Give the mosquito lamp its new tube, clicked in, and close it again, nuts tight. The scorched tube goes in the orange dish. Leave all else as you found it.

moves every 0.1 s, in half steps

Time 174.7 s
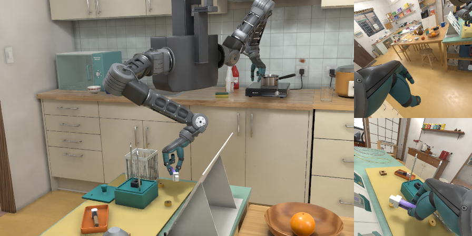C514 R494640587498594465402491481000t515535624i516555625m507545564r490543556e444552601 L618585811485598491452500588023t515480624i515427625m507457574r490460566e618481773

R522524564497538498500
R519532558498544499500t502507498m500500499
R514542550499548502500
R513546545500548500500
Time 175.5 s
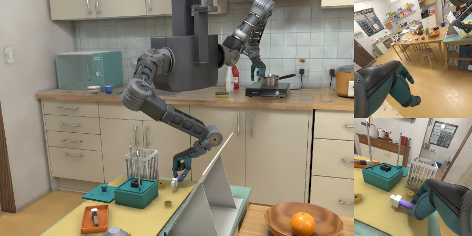C514 R499655605479593470408491538000t516535624i516555625m507545563r490543556e461567601 L618585811485598491452500588023t515480624i515427625m507457574r490460566e618481773

R500510507501510498500
hold
R500500500
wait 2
R500506500
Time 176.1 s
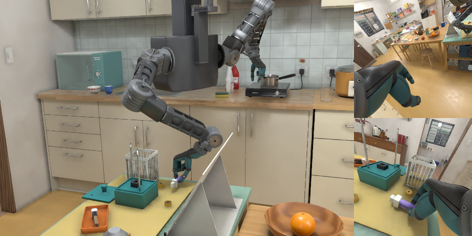C514 R499656606478593471409492541000t516535624i516555625m507545563r490543556e461568601 L618585811485598491452500588023t515480624i515427625m507457574r490460566e618481773

R500512500
R500516500
R500514500
R500510500
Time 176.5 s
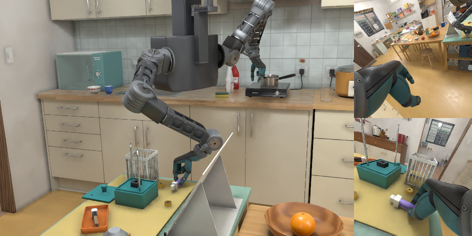C514 R499659606478593471409491541000t516535624i516555625m507545563r490543556e462569601 L618585811485598491452500588023t515480624i515427625m507457574r490460566e618481773

R500506500
hold
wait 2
Rt501503499i501496499
R500498500t499500500i500499500
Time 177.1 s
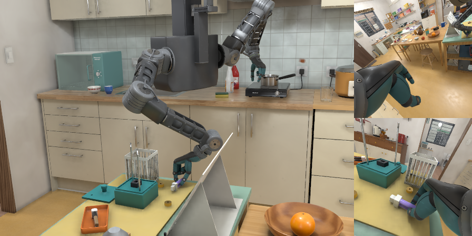C514 R499660606478593471409491541000t516535624i516555626m507545563r490543556e462569601 L618585811485598491452500588023t515480624i515427625m507457574r490460566e618481773

Rt500498500i500502500
Rt500496500i499504500
Rt501491500i499513499m500500502r500499502
Rt500491500m500497504r500499505
